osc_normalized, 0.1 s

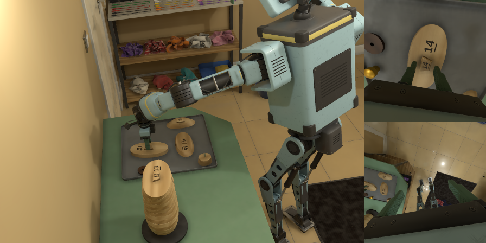R 513 -103 552, 0 0 -100, 0 -100 0, 110. L 410 615 51, 0 0 -100, 78 -62 0, 42. Base. Camera -1004 1352 1395, 66 -44 -61, -60 -79 -8

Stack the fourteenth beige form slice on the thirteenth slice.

[0.000, 0.000, 0.000, 0.000, 0.000, 0.000, -1.00, 0.004, -0.001, -0.020, 0.000, 0.000, 0.000, 0.23, 0.000, 0.000, 0.000]
